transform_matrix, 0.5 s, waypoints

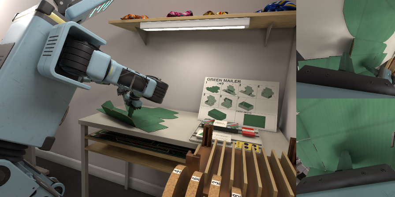R 531 16 15, 4 33 -94, -8 -94 -34, 0. L 642 182 53, -5 -46 -88, -8 -88 47, 0. Base. Camera -253 -874 335, 72 68 -17, 69 -72 5
right matrix: 0.996 -0.080 0.041 0.531 -0.089 -0.938 0.334 0.016 0.011 -0.336 -0.942 0.015; gripper: 0.000
left matrix: 0.995 -0.080 -0.052 0.642 -0.095 -0.881 -0.463 0.182 -0.009 0.466 -0.885 0.053; gripper: 0.000
base: 0.000 0.000 0.000

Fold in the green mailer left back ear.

right matrix: 0.996 -0.083 0.030 0.529 -0.088 -0.940 0.331 0.016 0.000 -0.332 -0.943 0.002
left matrix: 0.995 -0.088 -0.036 0.636 -0.095 -0.946 -0.311 0.109 -0.007 0.313 -0.950 0.032
